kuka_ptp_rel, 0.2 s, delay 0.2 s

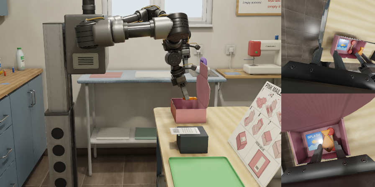R joints 97 3 -112 101 -70 -17 8, 533 -42 962, 34 -1 -94, -2 -100 0, 37. L joints 106 33 -110 97 -64 13 -25, 574 204 1051, 8 -21 -97, -3 -98 21, 35. Torso joints 804. Base. Camera 229 -1747 1385, 4 97 -23, 100 -4 -1

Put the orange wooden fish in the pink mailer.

R: PTP_REL {A1 -4.05, A2 -2.13, A3 -2.15, A4 -5.63, A5 2.91, A6 -1.69, A7 -3.08}
R: GRIP(30.0)
L: PTP_REL {A1 0.03, A2 -0.15, A3 0.03, A4 0.06, A5 -0.05, A6 -0.05, A7 0.19}
